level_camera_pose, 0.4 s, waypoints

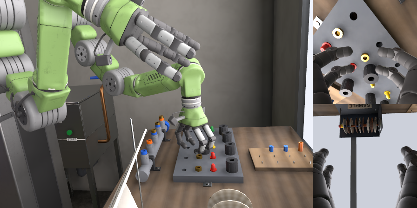R 43 41 432, 80 57 -17, 20 0 98, 126, tips 18 -74 147, 18 74 147, -18 74 147, -18 -74 147. L 87 373 766, 1 100 0, -56 0 83, 40, tips 18 28 130, 18 -28 130, -18 -28 131, -18 28 131. Base. Camera 409, -3 26 97, 99 10 0
R511510358580557483520500598126t500500500i500500500m500500500r500500500 L522593442501600500444500583040t500500500i500500500m500500500r500500500 B500500500

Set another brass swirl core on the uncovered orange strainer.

L521600442500600500444500583027t500495500i500508500m500508500r500492500
